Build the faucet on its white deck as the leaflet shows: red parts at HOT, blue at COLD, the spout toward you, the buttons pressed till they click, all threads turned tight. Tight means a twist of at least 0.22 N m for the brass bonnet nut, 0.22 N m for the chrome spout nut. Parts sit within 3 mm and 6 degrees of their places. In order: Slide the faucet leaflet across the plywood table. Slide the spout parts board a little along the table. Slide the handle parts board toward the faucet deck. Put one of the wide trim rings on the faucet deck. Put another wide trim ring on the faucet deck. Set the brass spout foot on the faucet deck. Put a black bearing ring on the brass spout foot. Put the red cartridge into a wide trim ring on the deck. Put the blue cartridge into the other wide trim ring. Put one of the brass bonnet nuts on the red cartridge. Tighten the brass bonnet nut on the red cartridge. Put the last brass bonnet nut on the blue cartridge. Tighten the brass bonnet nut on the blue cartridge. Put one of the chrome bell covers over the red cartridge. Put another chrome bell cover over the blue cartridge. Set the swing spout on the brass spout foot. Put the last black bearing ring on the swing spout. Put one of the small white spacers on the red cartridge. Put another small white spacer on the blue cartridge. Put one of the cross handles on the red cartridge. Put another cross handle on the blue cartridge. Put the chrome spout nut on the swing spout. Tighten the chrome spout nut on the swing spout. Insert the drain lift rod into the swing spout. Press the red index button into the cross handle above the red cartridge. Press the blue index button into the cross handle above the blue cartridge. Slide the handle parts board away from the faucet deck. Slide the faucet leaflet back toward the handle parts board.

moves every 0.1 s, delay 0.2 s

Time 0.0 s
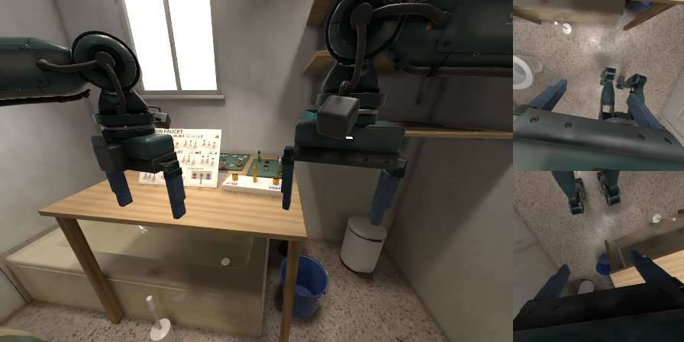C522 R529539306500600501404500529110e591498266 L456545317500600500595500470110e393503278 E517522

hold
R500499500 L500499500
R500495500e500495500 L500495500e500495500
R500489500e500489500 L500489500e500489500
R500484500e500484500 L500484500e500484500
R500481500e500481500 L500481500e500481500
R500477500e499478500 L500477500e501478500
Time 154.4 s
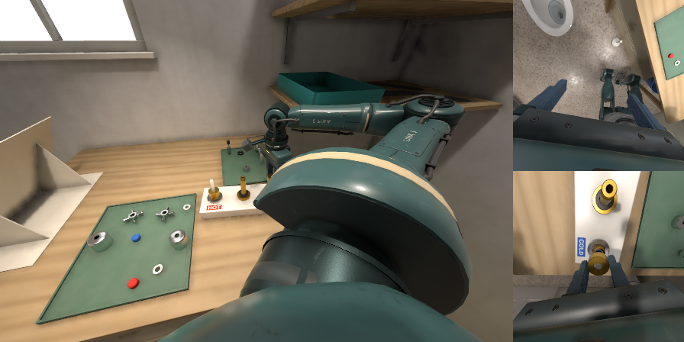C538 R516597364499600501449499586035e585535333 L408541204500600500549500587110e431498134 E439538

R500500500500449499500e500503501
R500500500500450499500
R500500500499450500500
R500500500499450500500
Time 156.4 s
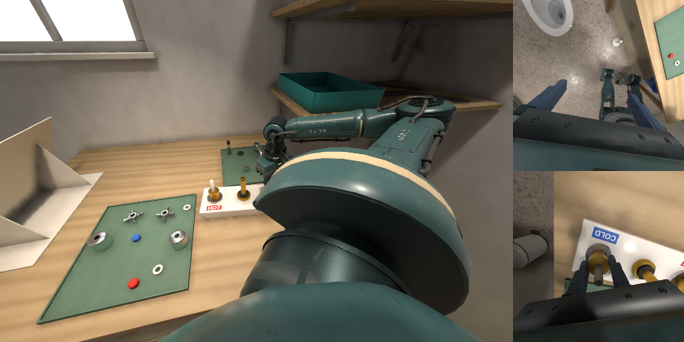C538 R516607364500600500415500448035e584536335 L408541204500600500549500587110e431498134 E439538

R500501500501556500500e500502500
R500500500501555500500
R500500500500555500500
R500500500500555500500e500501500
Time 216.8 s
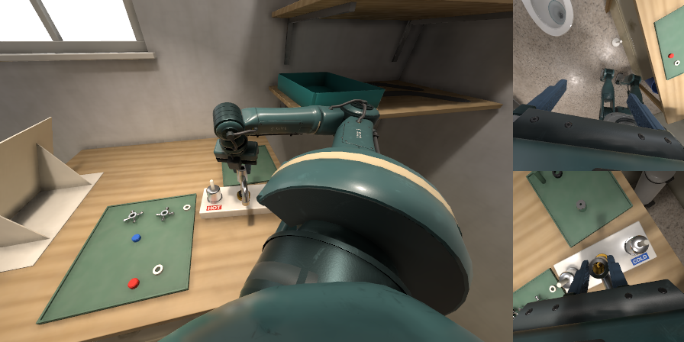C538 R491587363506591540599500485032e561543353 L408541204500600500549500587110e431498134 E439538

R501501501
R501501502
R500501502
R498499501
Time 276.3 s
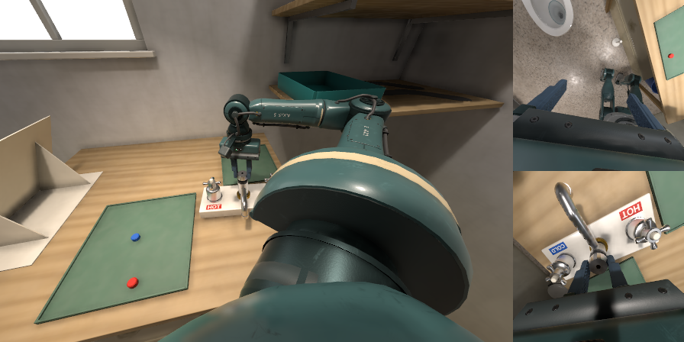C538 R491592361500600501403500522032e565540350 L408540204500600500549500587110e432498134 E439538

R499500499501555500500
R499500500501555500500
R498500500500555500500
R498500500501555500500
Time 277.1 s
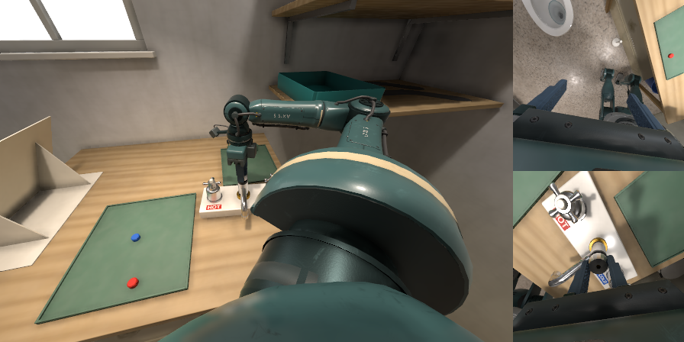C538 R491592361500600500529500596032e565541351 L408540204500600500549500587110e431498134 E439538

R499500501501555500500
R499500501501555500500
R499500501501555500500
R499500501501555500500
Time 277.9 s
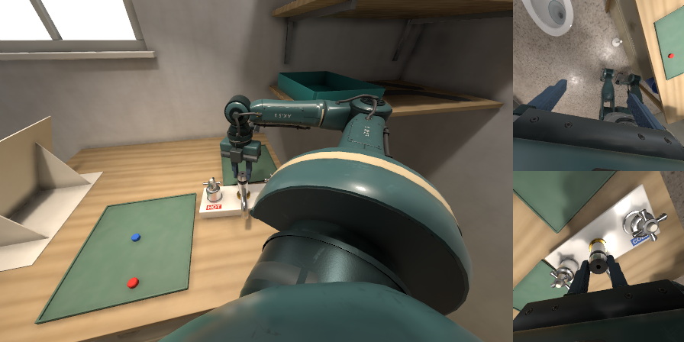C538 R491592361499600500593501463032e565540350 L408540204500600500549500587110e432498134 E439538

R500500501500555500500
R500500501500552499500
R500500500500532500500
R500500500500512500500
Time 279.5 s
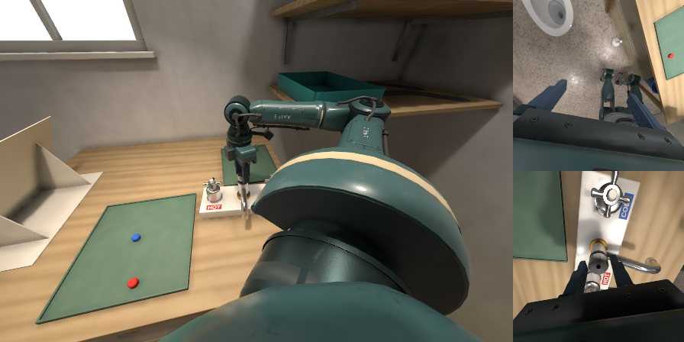C538 R491592361499600500558501418042e565541350 L408540204500600500549500587110e432498134 E439538

R500500500500445500500
R500500500500445500500
R500500500500445500500
R500500500500445500500
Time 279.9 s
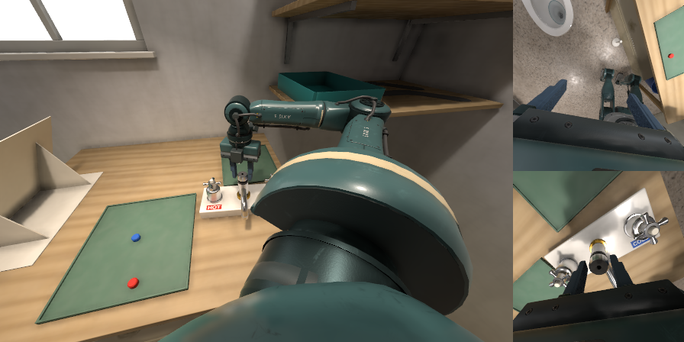C538 R491592361499600500599501487042e565540350 L408540204500600500549500587110e432498134 E439538

R499500499500445500500
R499500499500445500500
R500500500500445500500
R500500500500445500500
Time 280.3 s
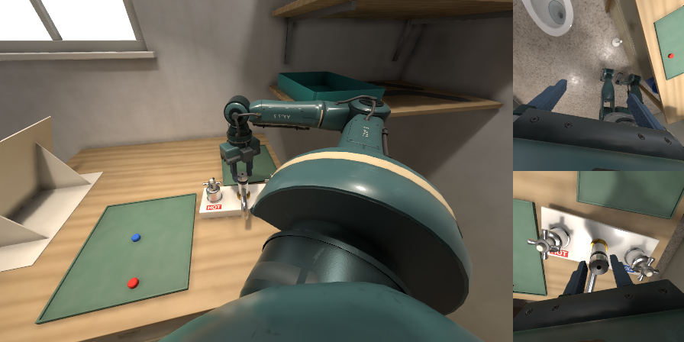C538 R490592361499600500577500564042e565540350 L408540204500600500549500587110e432498134 E439538

R500500500500445500500
R500500500500445500500e500503501
R500500500500445500500
R500500500500445500500
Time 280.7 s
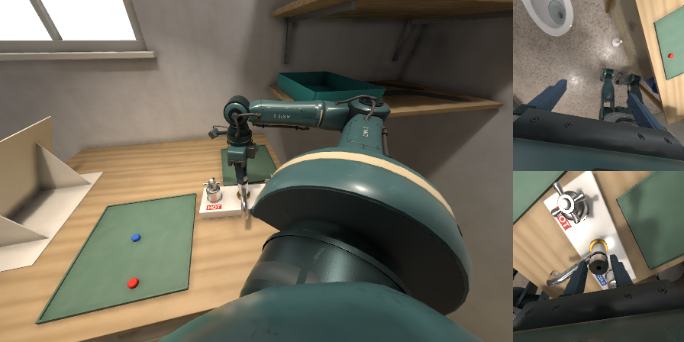C538 R490592361500600500504500600042e565540351 L408540204500600500549500587110e432497134 E439538

R500500500500445500500
R500500500500446500500
R500500500500446500500
R500500500500445500500
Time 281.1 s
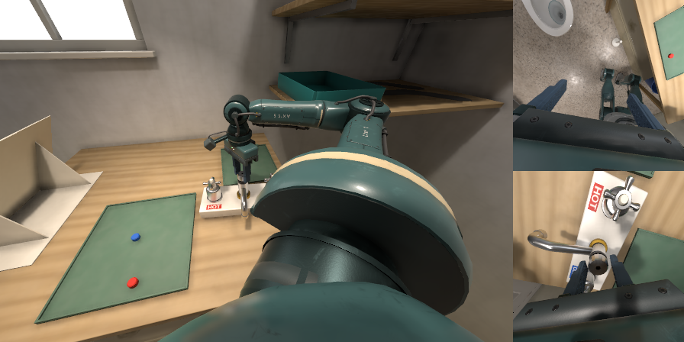C538 R490592361500600501430499571042e565540351 L408540204500600500549500587110e432497134 E439538

R501500500500445500500
R501500500500445500500
R500500500500445499500
R500500500500445499500
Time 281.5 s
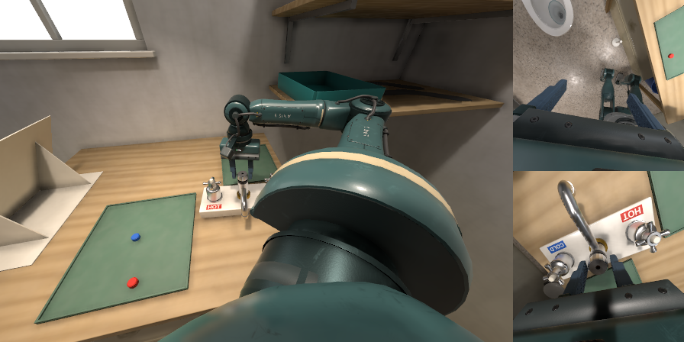C538 R491592361499600501400499497042e565540350 L408540204500600500549500587110e432497134 E439538

R500500500500445500500
R500500500500445500500
R500500500500449500500
R500500500500468500500
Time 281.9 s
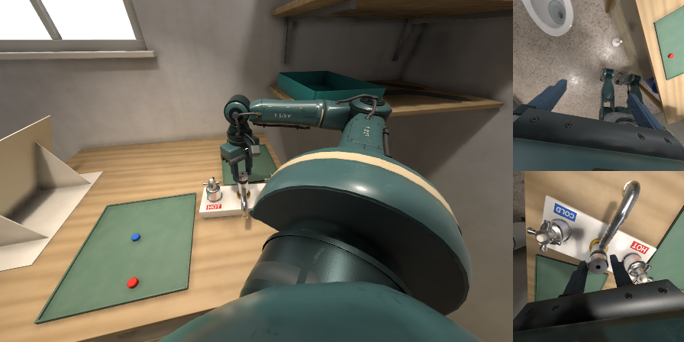C538 R491592361499600501435500424042e565540350 L408540204500600500549500587110e432497134 E439538

R500500500500488500500
hold
hold
R500500500500501500460
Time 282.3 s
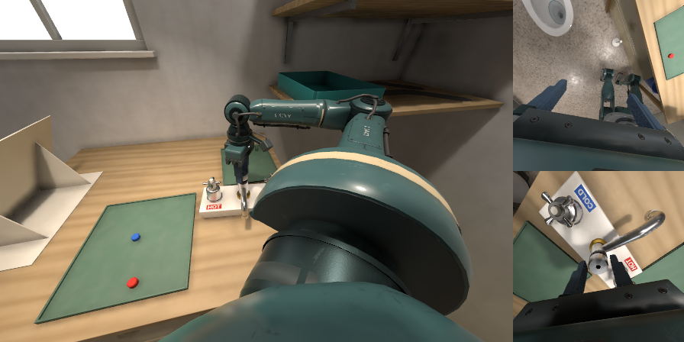C538 R491592361499600501469500405042e565540350 L408540204500600500549500587110e432497134 E439538

R500500500500501500460
R500500500500500500461
hold
R500500500500504500500
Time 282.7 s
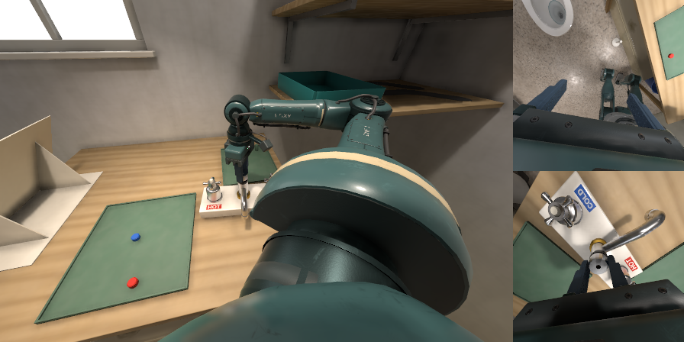C538 R491592361499600501468501405033e565540350 L408540204500600500549500587110e432497134 E439538

R500500500500523500500e500504501 Le500499500
R500500500500543500500
R500500500500553500500
R500500499500555500500
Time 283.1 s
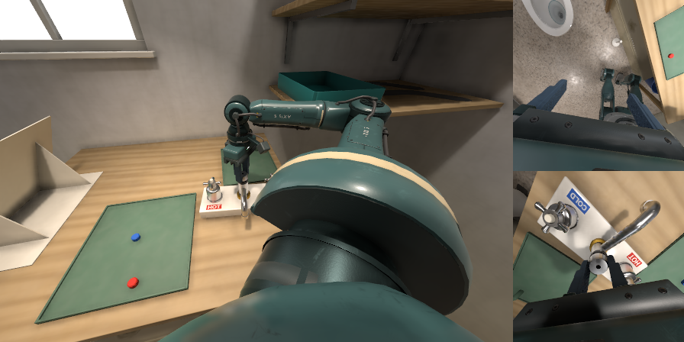C538 R491592361499600501447500415032e565541350 L408540204500600500549500587110e432497134 E439538

R500500499500555500500
R500500499500555500500
R499500499500555500500
R499500499500555500500
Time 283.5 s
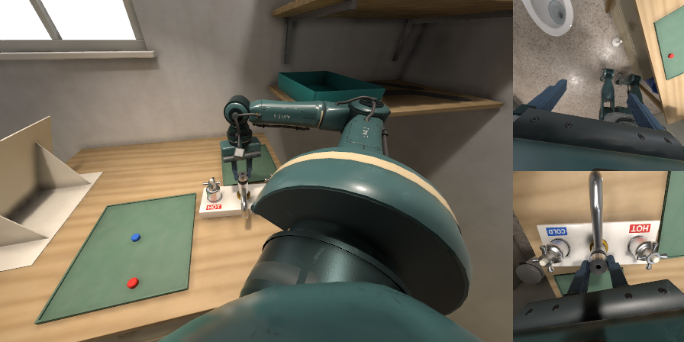C538 R491592361500600501402500481032e565541350 L408540204500600500549500587110e432497134 E439538

R499500499500555500500
R499500500500555500500
R499500500501555500500
R499500500501555500500
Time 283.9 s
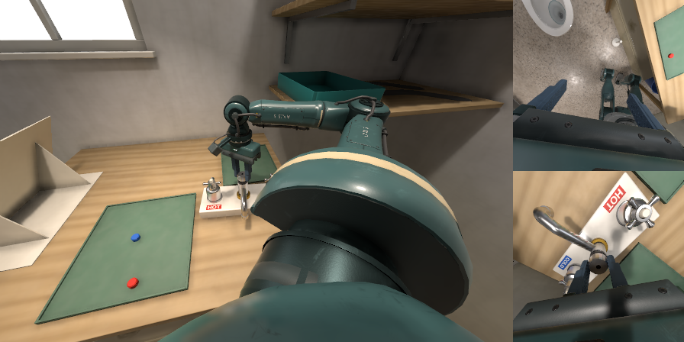C538 R491592361500600500419500559032e565541350 L408540204500600500549500587110e432497134 E439538

R499500500500555501500
R498500500500555501500
R498500500501555500500
R498500500501555500500
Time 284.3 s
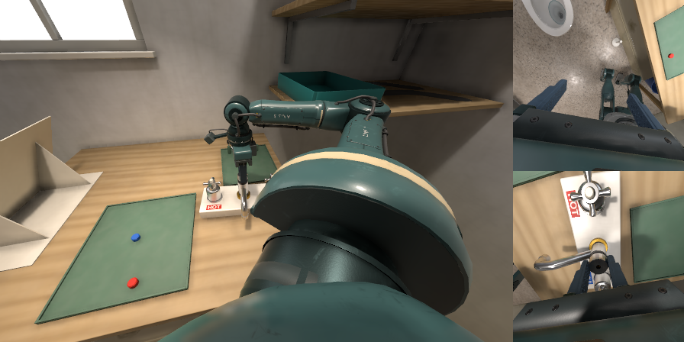C538 R491592361500600500489500599032e565540350 L408540204500600500549500587110e432497134 E439538

R499500500501555501500
R499500501501555501500
R499500501501555500500
R499500501501555500500e499504501 Le500499500
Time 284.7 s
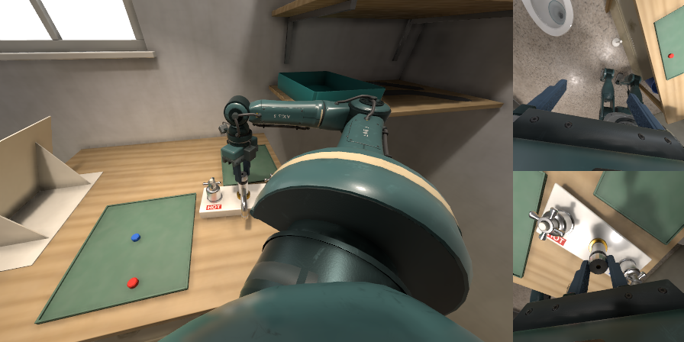C538 R491592361500600500565500576032e565540350 L408540204500600500549500587110e432497134 E439538

R499500501501555500500
R499500501501555500500
R499500501501555500500
R500500501501555500500
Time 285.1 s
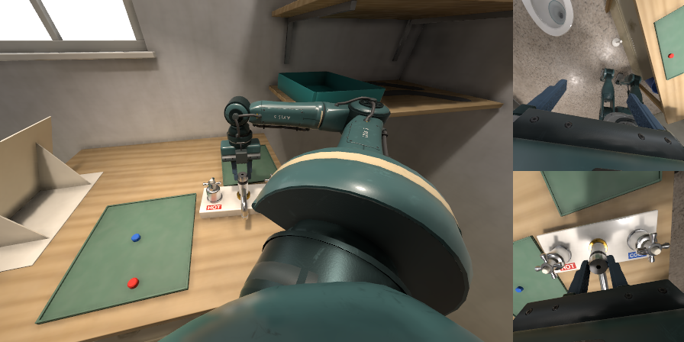C538 R491593361499600500600501503032e565541350 L408540204500600500549500587110e432497134 E439538

R500500501500555500500
R500500501500555500500
R500500501500555500500
R500500500500552500500
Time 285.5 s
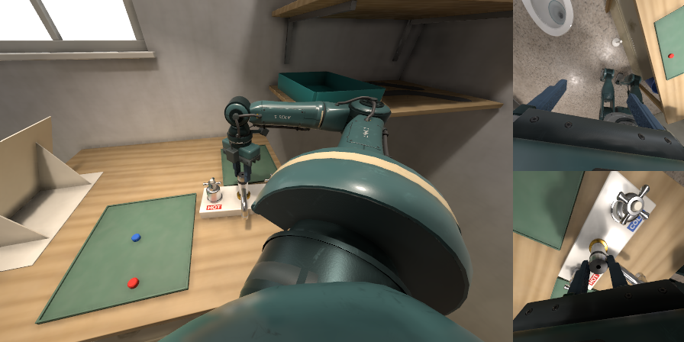C538 R491593361499600500570501429032e565541350 L408540204500600500549500587110e432497134 E439538

R500500500500532500500
R500500500500511500500
hold
hold
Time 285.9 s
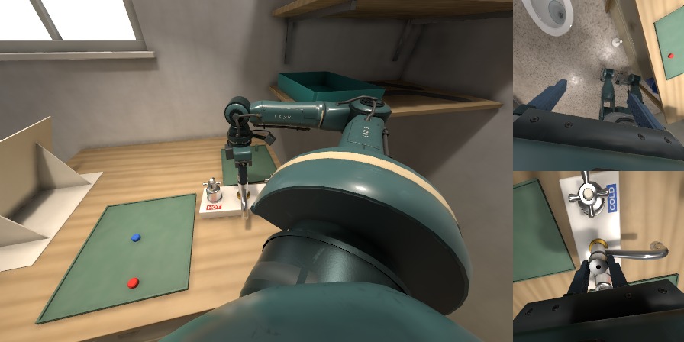C538 R491593361499600500519500402032e565540350 L408540204500600500549500587110e432497134 E439538

R500500500500500500510
hold
hold
hold
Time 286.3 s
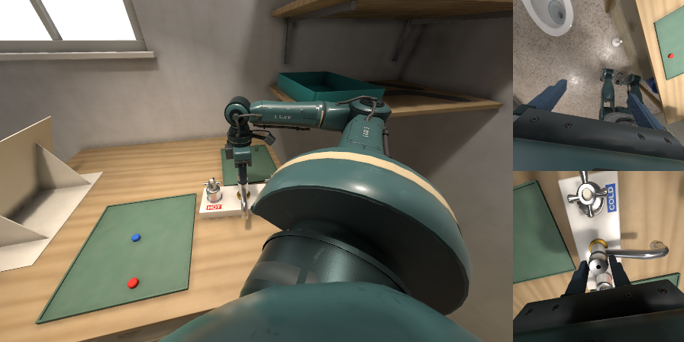C538 R491593361499600500518500402042e565541350 L408540204500600500549500587110e432497134 E439538

R500500500500496500500
R500500500500477500500
R500500500500457500500
R500500500500448500500
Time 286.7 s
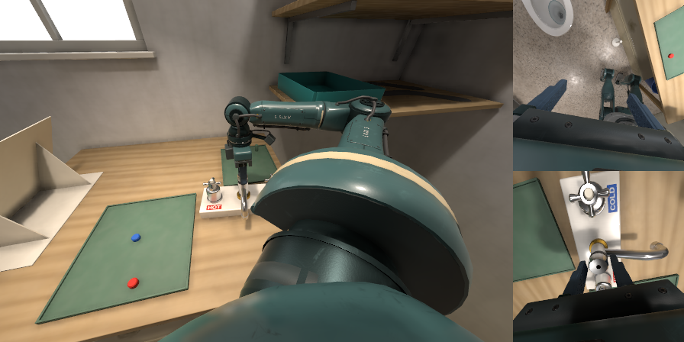C538 R491593361499600500525501403042e565540350 L408540204500600500549500587110e432497134 E439538

R500500500500445500500
R500500500500445500500
R500500500500445500500
R500500500500445500500
